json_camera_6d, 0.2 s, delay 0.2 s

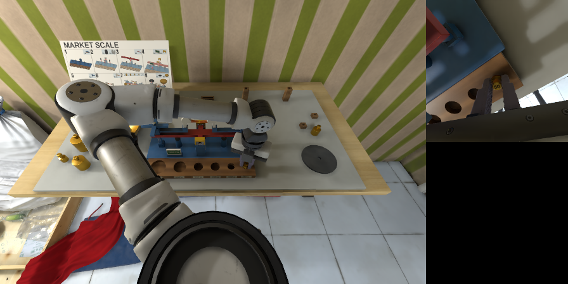R 114 75 623, 0 62 79, 93 29 -23, 17. Base. Head 0 52. Camera 586, 0 -61 -79
{"arm": {"position": [0.114, 0.075, 0.623], "rotation": [0.371, -0.730, 0.574, 0.929, 0.292, -0.228], "gripper": 0.017}, "base": [0.000, 0.000, 0.000], "head": [-0.002, 0.909]}

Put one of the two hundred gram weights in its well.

{"arm": {"position": [0.115, 0.069, 0.616], "rotation": [0.371, -0.730, 0.575, 0.929, 0.292, -0.229], "gripper": 0.027}, "base": [0.000, 0.000, 0.000], "head": [-0.003, 0.909]}
